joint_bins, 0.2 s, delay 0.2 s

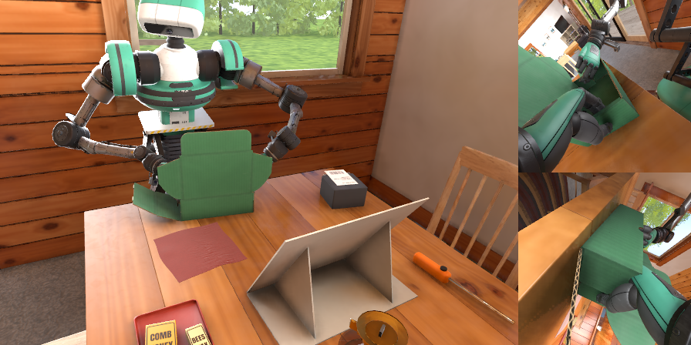R joints 1 41 -32 124 -13 -24 -36, 488 -111 56, 93 -17 -32, 17 99 -2, 0, tips 16 39 125, 26 53 125, 6 52 126, -10 43 56, -22 41 51. L joints 64 47 -69 88 112 -66 -75, 477 111 44, -2 -16 -99, 17 97 -16, 4, tips 16 -37 123, 21 -55 124, 4 -56 123, -11 -45 57, -22 -42 51. Torso joints 221. Base. Camera 1428 -319 607, -80 40 -44, 43 90 4

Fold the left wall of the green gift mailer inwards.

129 129 127 128 130 127 128 16 128 125 128 128 131 128 128 132 128 128 128 128 128 128 128 128 128 128 128 127 129 129 0 128 128 128 128 128 128 128 128 128 128 128 128 128 128 128 128 128 128 128
